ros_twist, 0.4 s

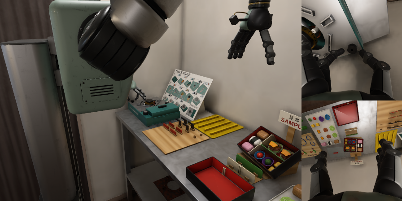R 550 -102 1334, 0 0 -100, 0 100 0, 126, tips 0 -75 145, 23 74 147, 0 74 147, -23 74 147. L 328 715 950, 13 11 -99, -90 42 -7, 37, tips 0 28 144, 23 -97 134, 0 -26 147, -23 -93 136. Base. Camera 8 -621 1432, 31 89 -34, 94 -34 -3

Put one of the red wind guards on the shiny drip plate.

right_twist: {linear: {x: 0.000, y: -0.001, z: 0.000}, angular: {x: 0.00, y: 0.00, z: 0.00}}
right_gripper: {position: 0.126}
right_thumb: {thumb_x: 0.000, thumb_y: 0.000, thumb_z: 0.000}
right_index: {index_x: 0.000, index_y: 0.000, index_z: 0.000}
right_middle: {middle_x: 0.000, middle_y: 0.000, middle_z: 0.000}
right_ring: {ring_x: 0.000, ring_y: 0.000, ring_z: 0.000}
left_twist: {linear: {x: 0.001, y: -0.003, z: 0.040}, angular: {x: 0.00, y: 0.00, z: 0.00}}
left_gripper: {position: 0.037}
left_thumb: {thumb_x: 0.000, thumb_y: 0.000, thumb_z: 0.000}
left_index: {index_x: 0.000, index_y: -0.006, index_z: -0.007}
left_middle: {middle_x: 0.000, middle_y: 0.000, middle_z: 0.000}
left_ring: {ring_x: 0.000, ring_y: -0.009, ring_z: -0.006}
cmd_vel: {linear: {x: 0.000, y: 0.000}, angular: {z: 0.000}}
